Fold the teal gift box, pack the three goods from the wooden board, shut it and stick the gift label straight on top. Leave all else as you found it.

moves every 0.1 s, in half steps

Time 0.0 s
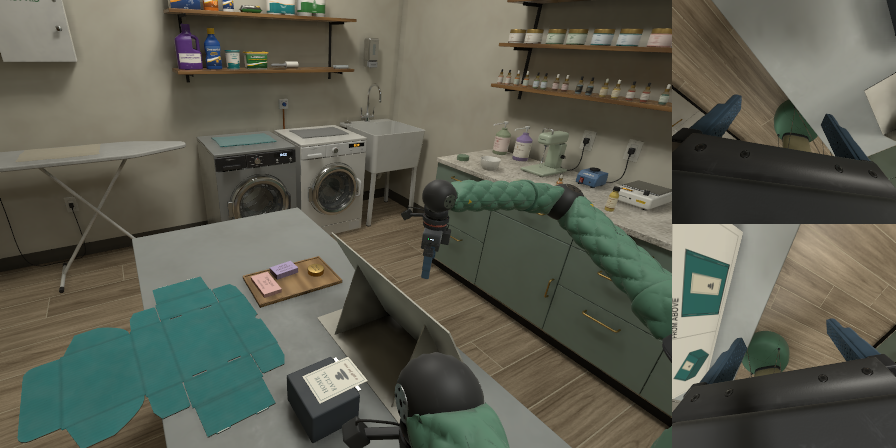C526 R566648484500600500535500594110e681613531 L526639320500600500535500594110e561605200

R502498499 L502498499
R502494499 L502496499
R502490499e489492498 L502490499e494494507
R501482497e489484498 L502482499e494484507
R503474497e489476500 L504474499e494476507
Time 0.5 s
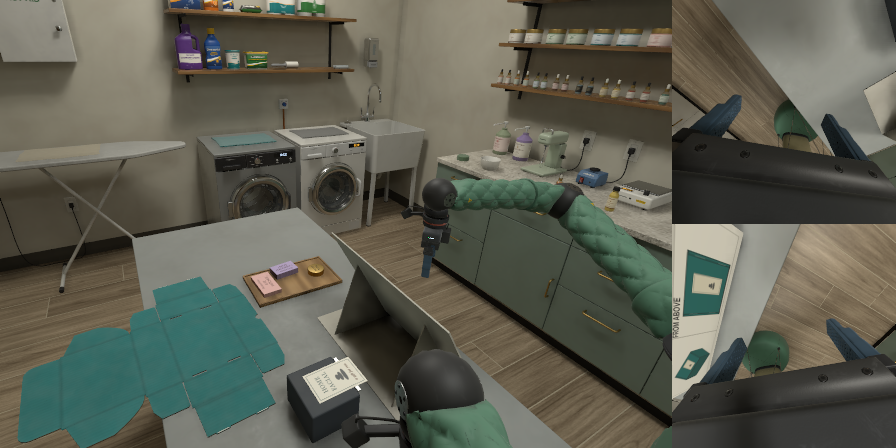C526 R566646484500600500535500594110e681611531 L526638320500600500535500594110e561603200

R504466499e489470500 L504466499e494470507
R502460499e489464498 L501460497e494464507
R502452499e489460498 L501454497e492460507
R501446497e489454498 L502448499e492456507
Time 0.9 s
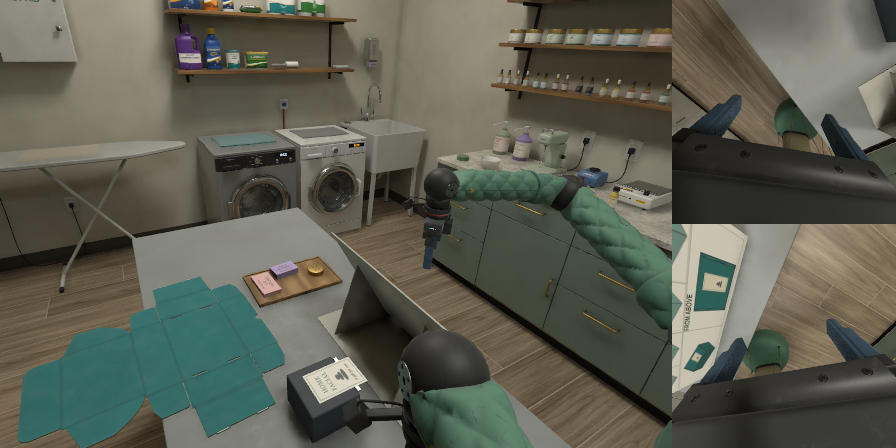C526 R566638484500600500535500594110e681604531 L526630320500600500535500594110e561596200

R502442499e489452498 L502442499e493452509
R502450499e489456498 L502450499e493456509
R502450499e489456498 L502452499e492456507
R501454497e489456498 L502456499e492458507
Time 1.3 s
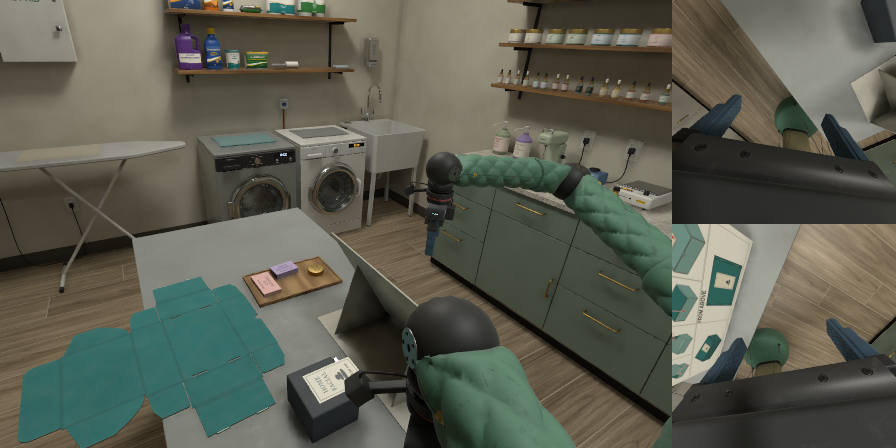C526 R566628484500600500535500594110e681594531 L526620320500600500535500594110e561586200

R501454497e489456498 L502454499e494456507
R502454499e489458498 L504454499e494458507
R502454499e489458498 L504454499e494458507
R502456499e489460498 L502458499e492460507
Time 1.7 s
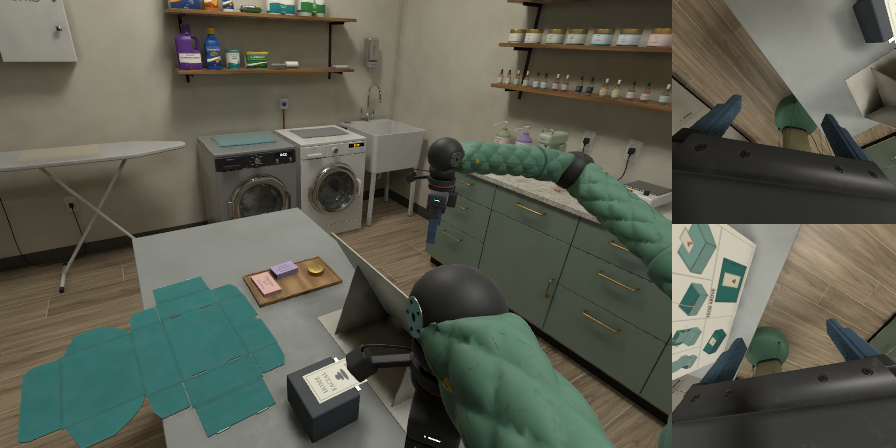C526 R566619484500600500535500594110e681585531 L526611320500600500535500594110e561577200

R504458499e489460498 L502460499e492462507
R502458499e489460498 L501458497e492460507
R501458497e489460498 L501458497e494460507
R501456497e487460499 L502456499e492460507
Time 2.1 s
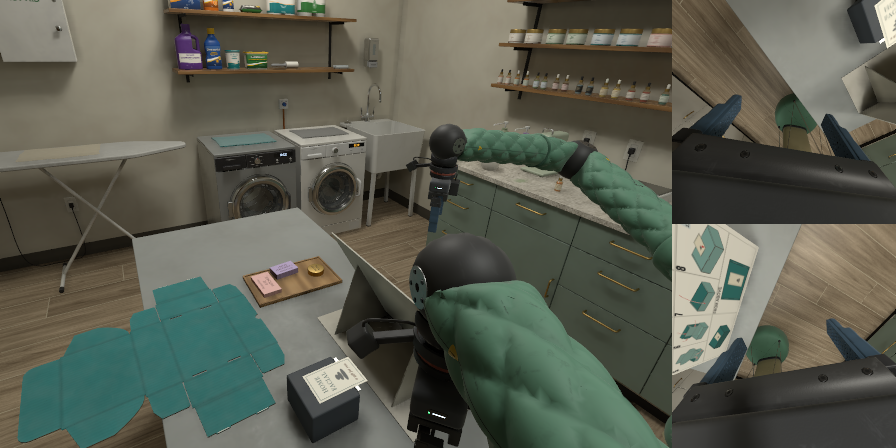C526 R566611484500600500535500594110e681577531 L526602320500600500535500594110e561569200

R504456499e489460498 L504456499e492460507
R502456499e489458498 L504456499e492458507
R502454499e489458498 L502454499e492458507
R502452499e487456499 L502452499e492456507
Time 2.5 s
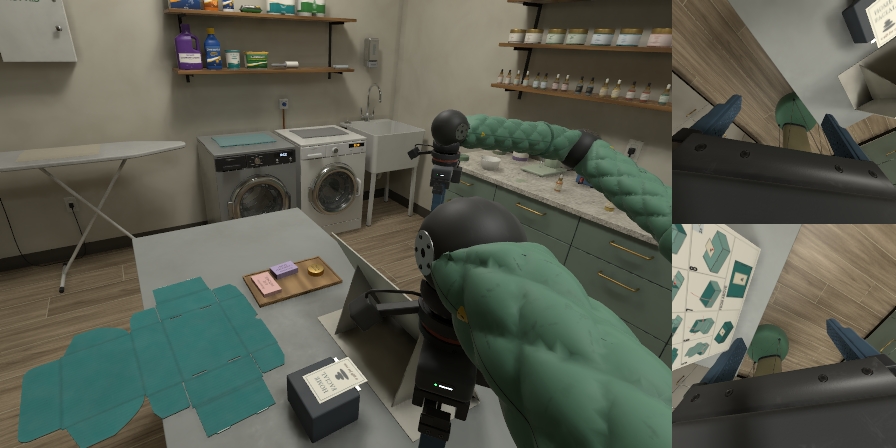C526 R566602484500600500535500594110e681568531 L526594320500600500535500594110e561560200

R504450499e489454498 L502452499e492454507
R503450497e489454498 L504452499e492454507
R503450497e487454499 L503450497e492456507
R502450499e487454499 L501450497e492454507
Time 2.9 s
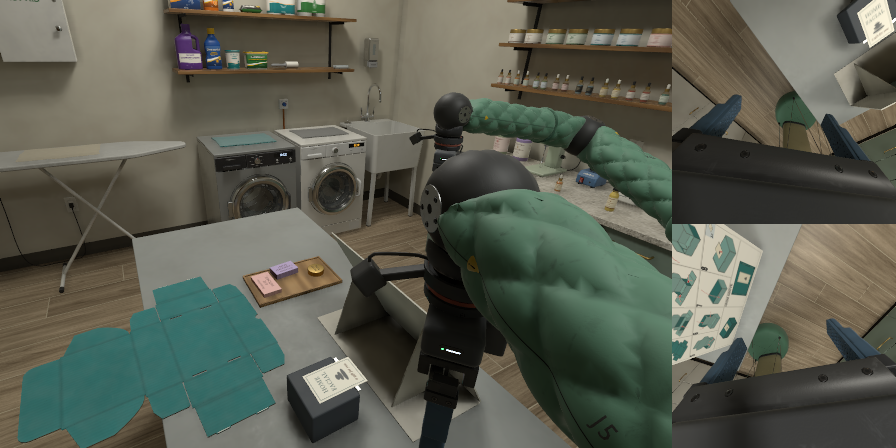C526 R566592484500600500535500594110e681559531 L526584320500600500535500594110e561551200

R502452499e487454499 L502452499e493454509
R502452499e487454499 L502454499e493456509
R501454497e487456499 L502454499e492458507
R501452497e487454499 L502452499e492454507
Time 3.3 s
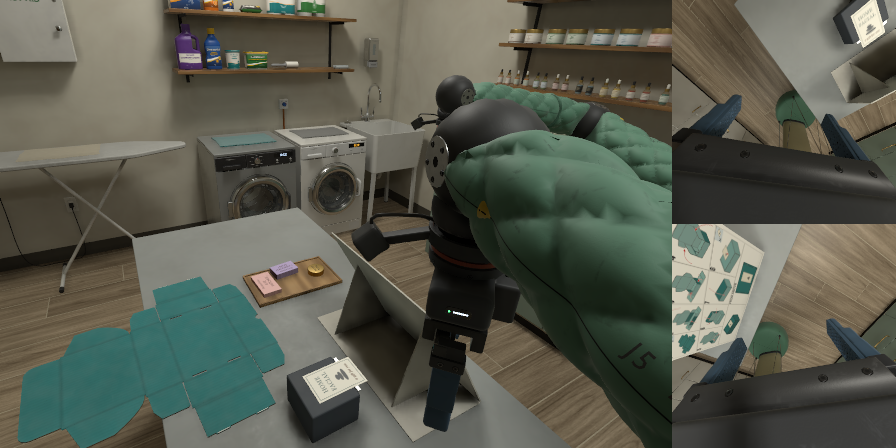C526 R566583484500600500535500594110e682549531 L526575320500600500535500594110e561541200

R504452499e487454499 L504452499e493454509
R504452499e489454498 L503452497e492454507
R504450499e487454499 L503450497e493454509
R502450499e486454497 L502452499e493454509
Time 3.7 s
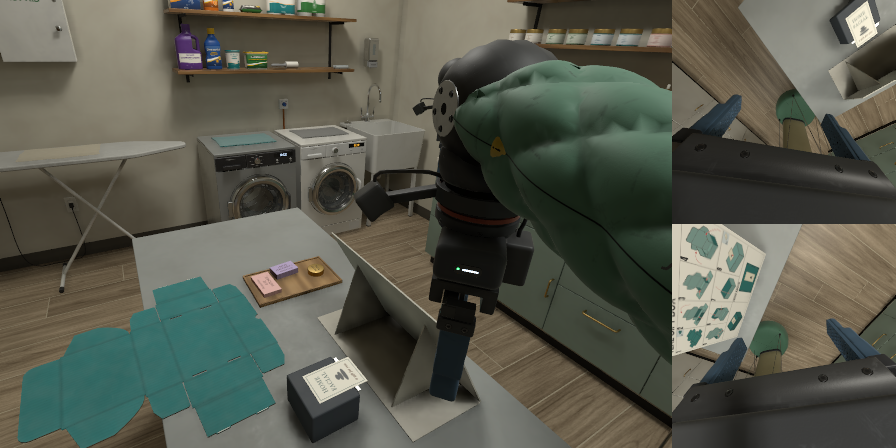C526 R566574484500600500534500594110e682540531 L526565320500600500535500594110e561532200

R502454499e486458497 L502456499e491458510
R501456497e486458497 L502458499e491460510
R501462497e487460499 L502460499e492462507
R502466499e487462499 L504466499e492462507
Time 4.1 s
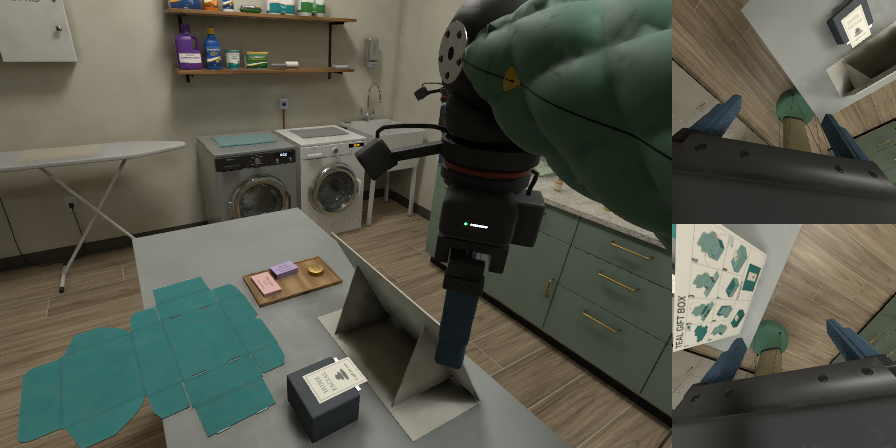C526 R566565484500600500535500594110e682531531 L526557320500600500535500594110e561523200

R504474499e487470501 L503474497e492470507
R504482499e487480499 L503482497e492482507
R504490499
L502494499
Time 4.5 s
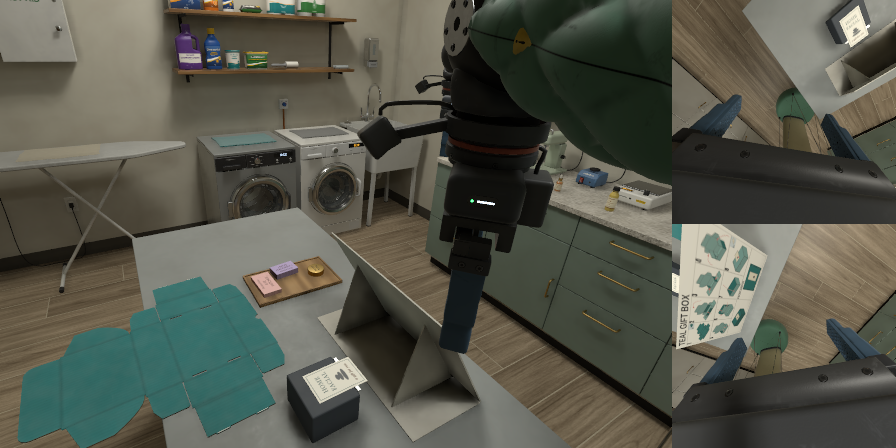C526 R566562484500600500535500594110e682527531 L526554320500600500535500594110e561519200

hold
hold
hold
hold
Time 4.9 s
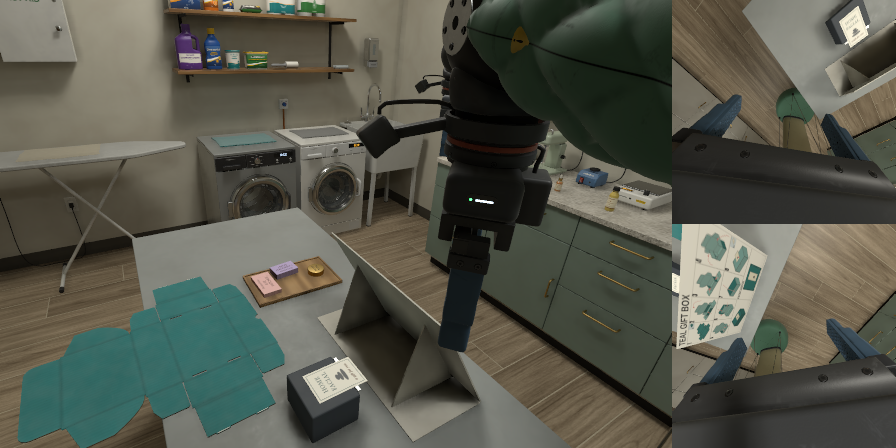C526 R566562484500600500535500594110e682527531 L526553320500600500535500594110e561519200

B500495507
B500485522
B500472540
R504498505 B500462554
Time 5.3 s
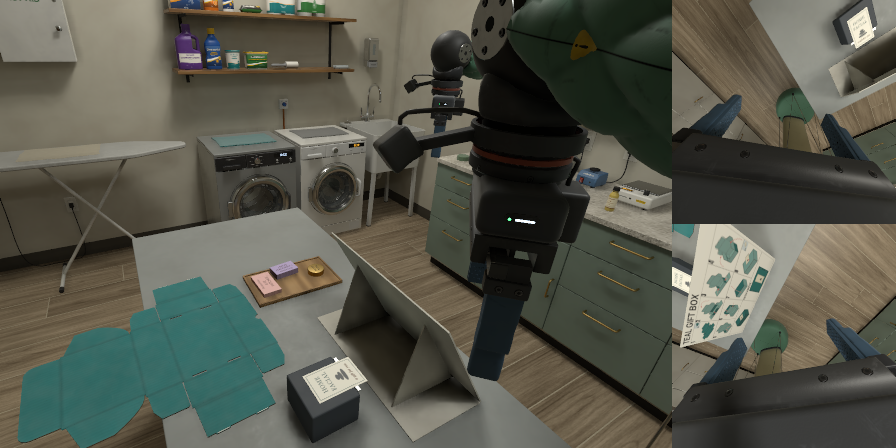C526 R557561479500600500527500596110e672527536 L530554313501600500527500596110e572519198

B501455563
L505494507 B501453567
B501454566
B500460558
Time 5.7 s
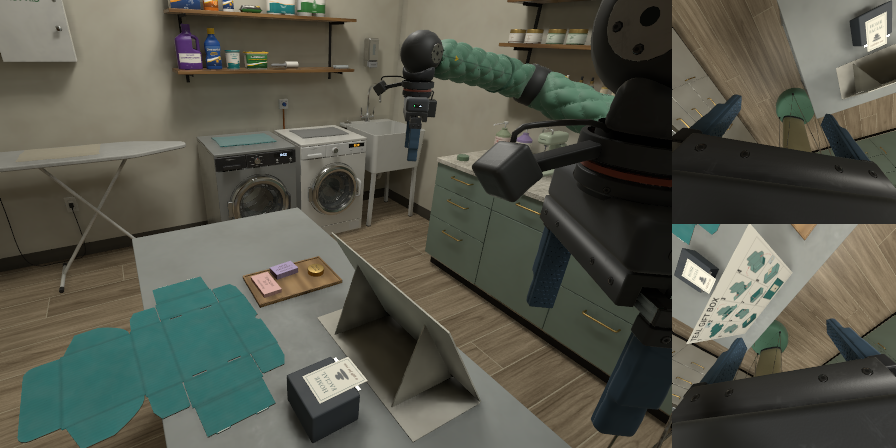C526 R539562471500600500509500600110e642527546 L543553303500600500509500600110e605519195

B500469545
B500482527
B500492511
B501495502
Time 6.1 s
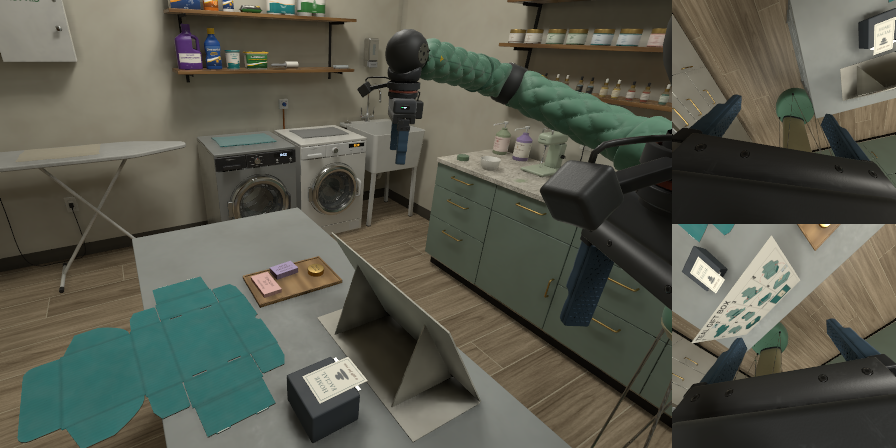C526 R533562466500600500502500600110e626527548 L548553298500600500502500600110e621519196

B503493501
B504488503
B505484503
B507480504
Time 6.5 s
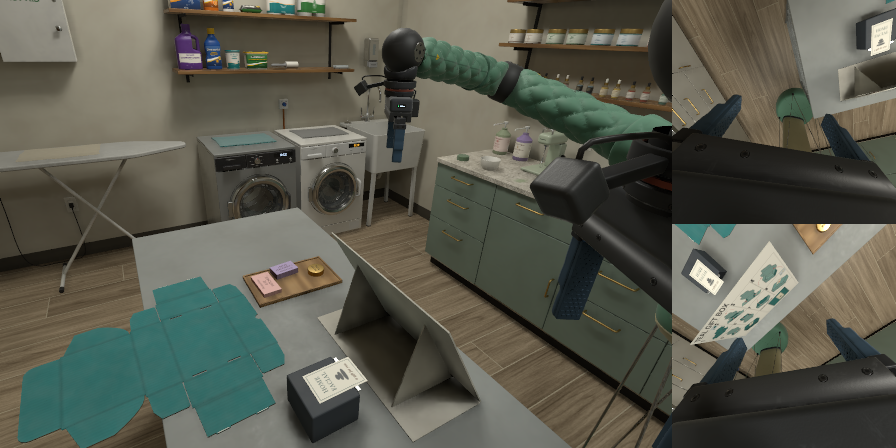C526 R530561470500600500501500600110e624527553 L547553302500600500501500600110e620519200

B509475505
B510470506
B511467507
B513464508
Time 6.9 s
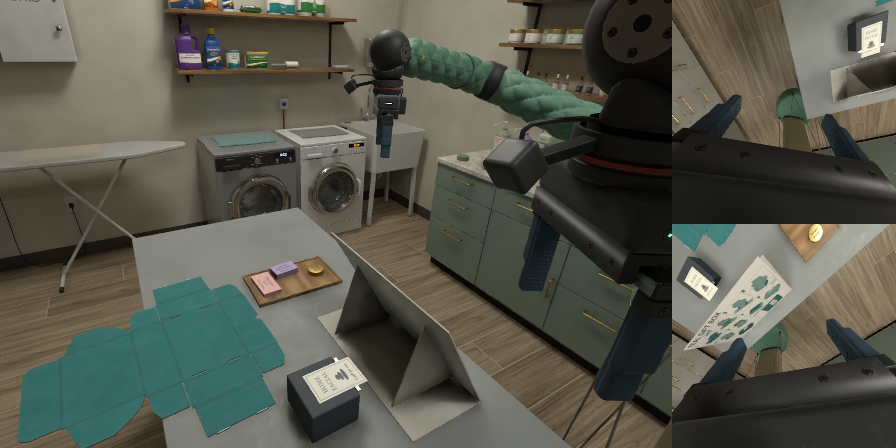C526 R524562479500600500499500600110e617527563 L544553312500600500500500600110e619519210

B515459510
B516456510
B516452511
B517450511
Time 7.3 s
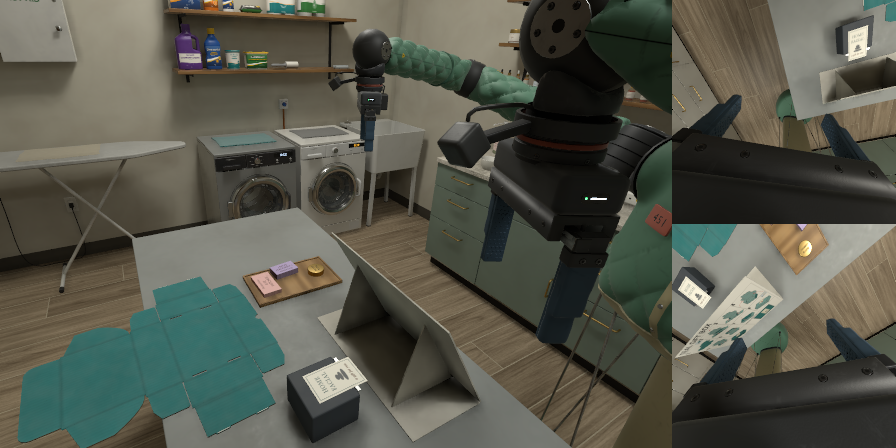C526 R515562492500600500496500600110e606527578 L540554325500600500497500600110e618519226

B519446512
B520444512
B521441514
B521441514
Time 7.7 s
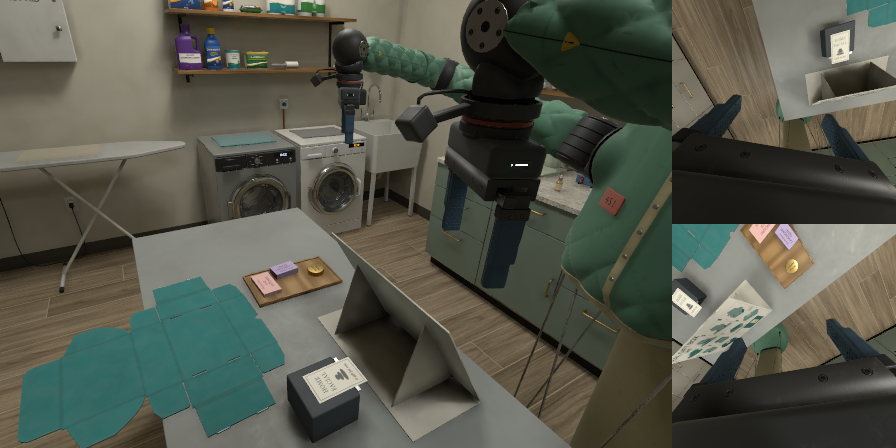C526 R502562509500600500493500600110e590527598 L534553343500600500493500600110e616519246

B521439513
B522437514
B522436515
B522436515
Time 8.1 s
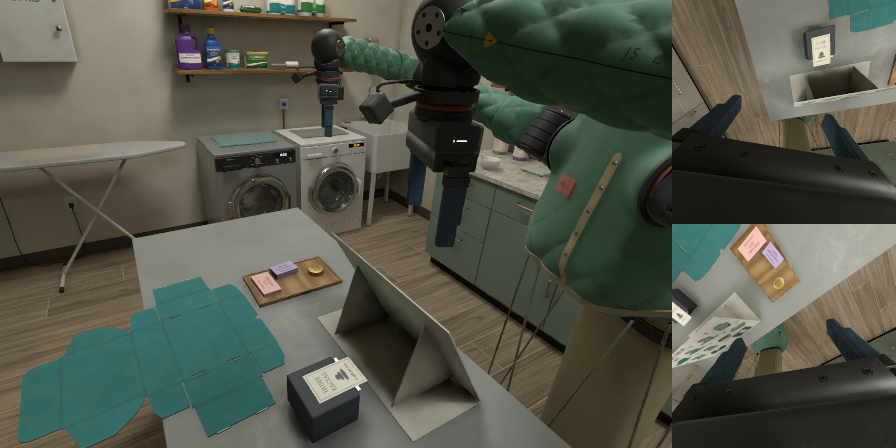C526 R488562527500600500489500599110e572527619 L526553363500600500489500599110e612519269

B523435514
B524434515
B523434515
B523434515
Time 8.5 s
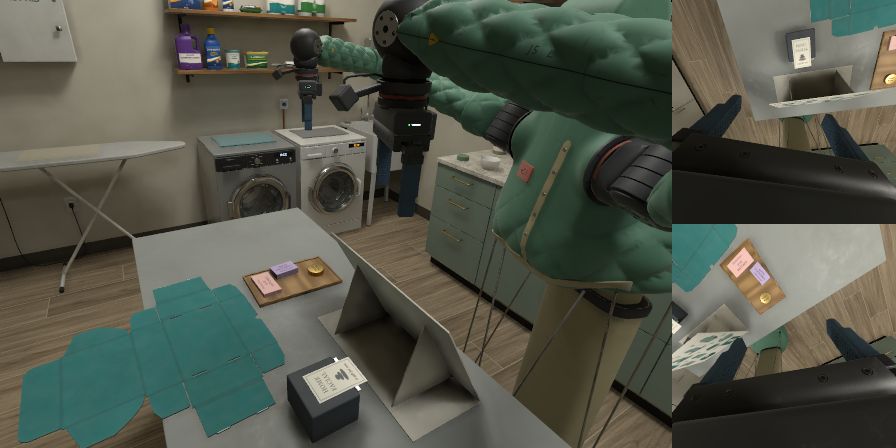C526 R472562545500600500484500599110e552527640 L517553382500600500484500599110e607519292

B522436514
B523436514
B523436515
B521440514
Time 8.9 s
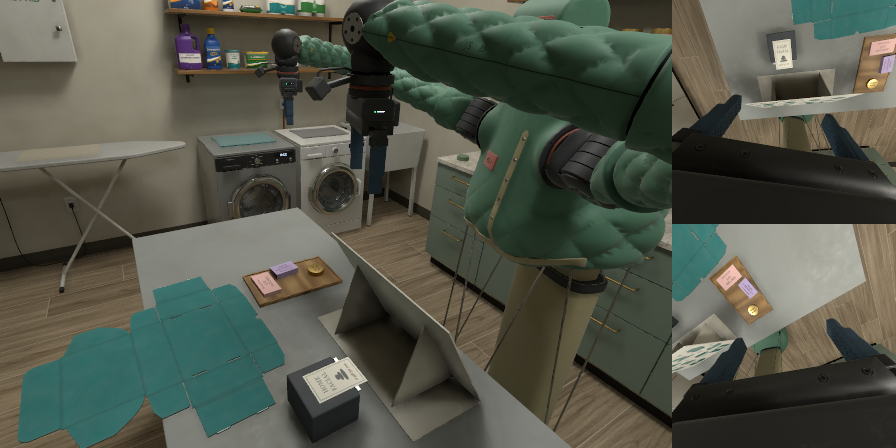C526 R456562562500600500480500598110e533527660 L508553401500600500480500598110e602519315

B521441513
B520444513
B519446512
B518447512
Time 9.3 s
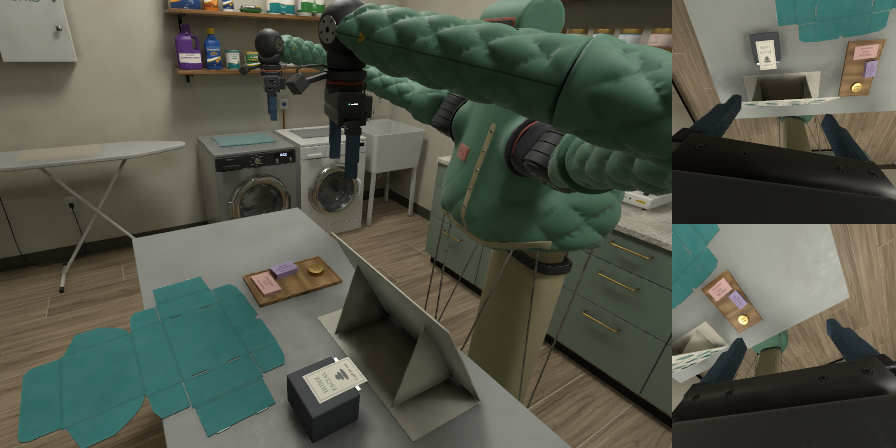C526 R442562576500600500477500597110e514527678 L499553417500600500477500597110e596519335

B517452511
B516454511
R503496497 B515457510
B513461509
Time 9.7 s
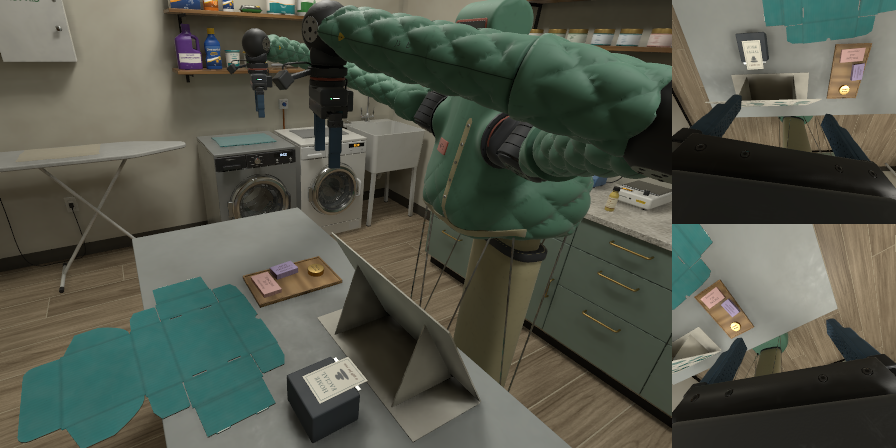C526 R429562587500600500474500596110e498527691 L492553430500600500474500597110e591519351

B512465508
B511469507
B509473506
B508477505
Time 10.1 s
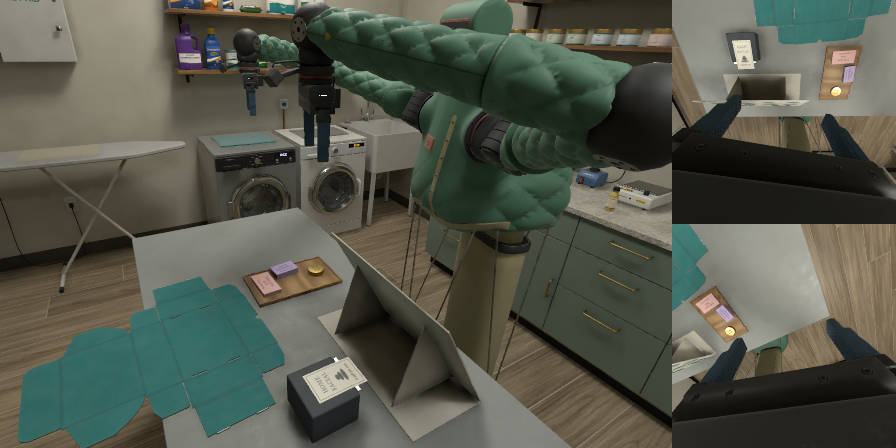C526 R421562594500600500472500596110e487527700 L487553438500600500472500596110e587519362

B506482504
B505486503
B503490502
B502495501
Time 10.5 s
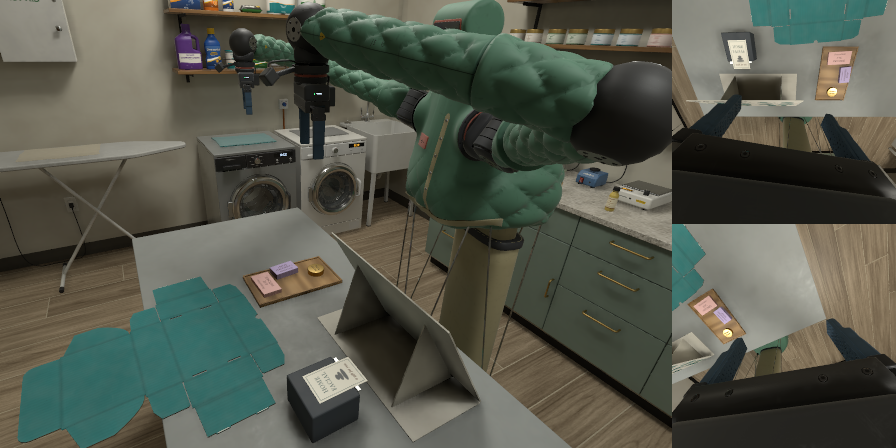C526 R418562597500600500471500596110e482527704 L484553442500600500471500596110e585519367

hold
hold
hold
hold
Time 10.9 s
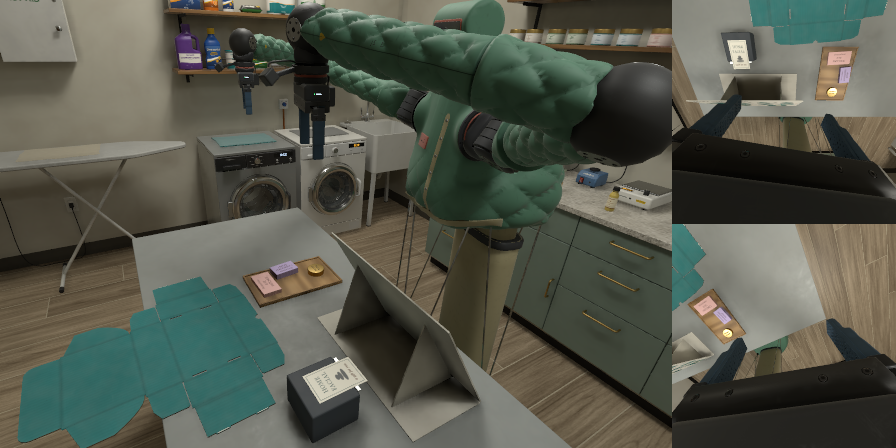C526 R418561597500600500471500596110e482527705 L485553442500600500471500596110e585519367

hold
hold
hold
R504500494497502499500
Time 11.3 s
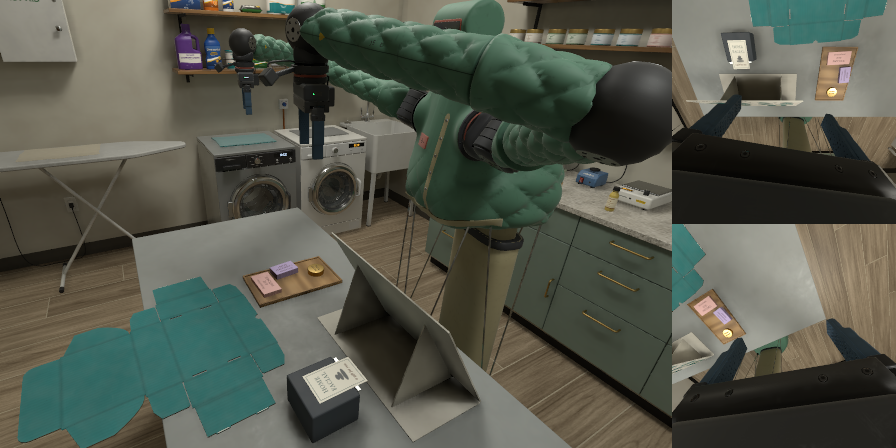C526 R418562597500600500471500596110e482527704 L484553442500600500471500596110e585519367

R508502486495504498500
R510506475493506494500
R512510463491508493500
R512516454486512491500
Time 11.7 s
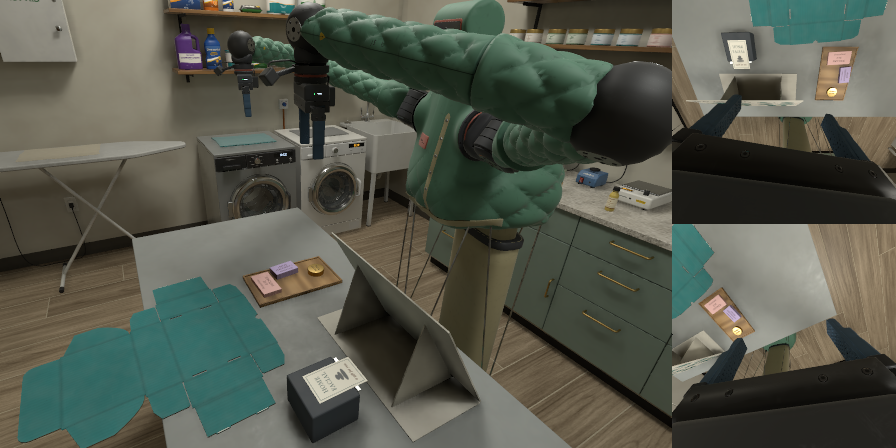C526 R419564591504600494476507597110e480528703 L484553442500600500471500596110e585519367

R516518447482514488500e478502476
R520518436480518482500
R525518426479522478500
R528522416477526474500e465516466
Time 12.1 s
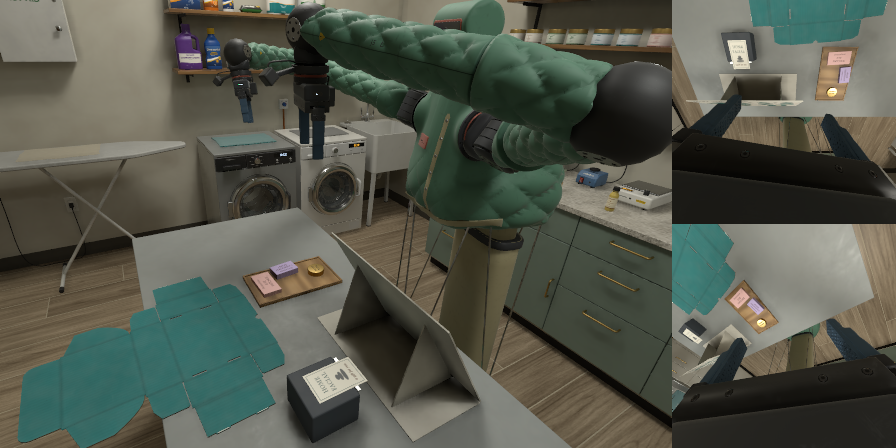C526 R423568577515597479492523597110e476529699 L484553442500600500471500596110e585519367

R530520407476530471500e465516464
R533516402476534464500e464518462
R534514395473538459500e463522459
R534510393476542454500e462524457
